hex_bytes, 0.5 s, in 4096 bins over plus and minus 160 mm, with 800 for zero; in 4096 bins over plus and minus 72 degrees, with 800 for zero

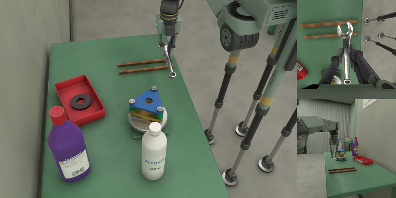R 83 692 903, 0 100 -1, 99 0 11, 19. Base. Camera 816, 1 73 68, 100 -2 0

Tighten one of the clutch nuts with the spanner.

BC47B5B4B805802B12FF9800800800
